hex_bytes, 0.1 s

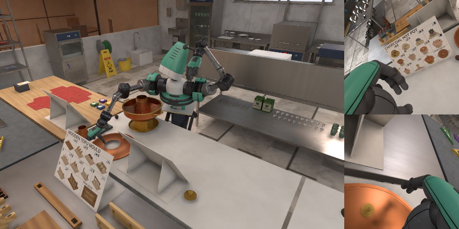R -530 930 1265, 2 100 1, -92 2 -39, 96, tips 15 -12 123, 24 106 124, 7 106 126, -10 41 66, -21 39 60. L 117 493 1375, -1 100 0, 47 0 88, 24, tips 15 -27 125, 24 -66 125, 6 -66 125, -10 -40 66, -22 -39 60. Base. Camera 981, 0 48 88, 100 0 0

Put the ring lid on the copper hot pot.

82D8107FF8077FD794000800800800800800800800800800800800800800800800800800800800800800C06800800800800800800800800800800800800800800800800800800
